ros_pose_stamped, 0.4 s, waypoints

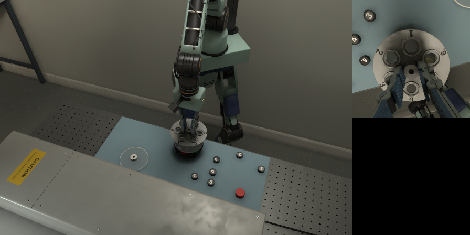R 448 -254 124, 1 0 -100, -63 -78 0, 25. Camera 1124 -484 941, -66 18 -73, 29 96 -2
pose: {position: {x: 0.4480, y: -0.2541, z: 0.1239}, orientation: {x: -0.942, y: 0.335, z: -0.004, w: 0.001}}
gripper: {position: 0.0246}

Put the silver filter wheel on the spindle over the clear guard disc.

pose: {position: {x: 0.4484, y: -0.2540, z: 0.1074}, orientation: {x: -0.970, y: 0.242, z: -0.003, w: 0.002}}
gripper: {position: 0.0134}
